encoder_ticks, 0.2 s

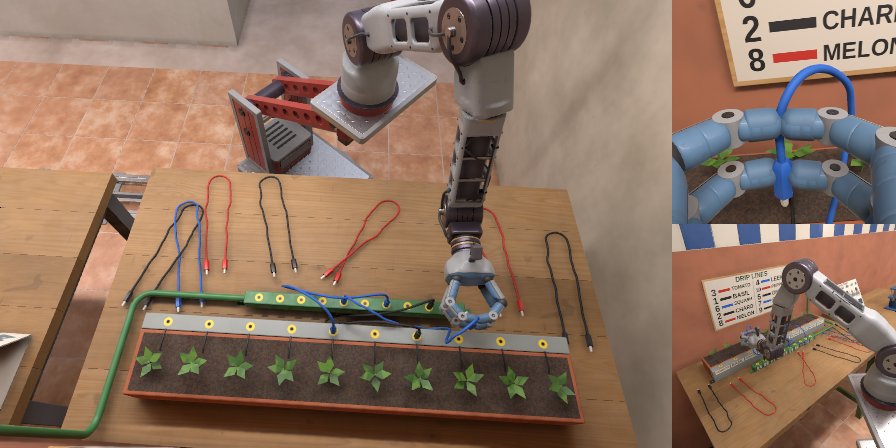R joints 24 49 116 26 -74 88, 869 -385 191, 66 -75 -5, -75 -65 -8, 0, tips 19 -7 128, 18 5 128, -18 9 129, -18 -12 131. Torso joints 450. Base. Camera 810 -717 939, -33 36 -87, 72 69 1
2322,2607,3368,2340,1207,3050,0,19,-7,128,18,5,128,-18,9,129,-18,-12,131,450,0,0,2048

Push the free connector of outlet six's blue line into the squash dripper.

2319,2688,3324,2349,1141,3034,0,19,8,118,18,-19,109,-18,-20,108,-18,20,106,450,0,0,2048
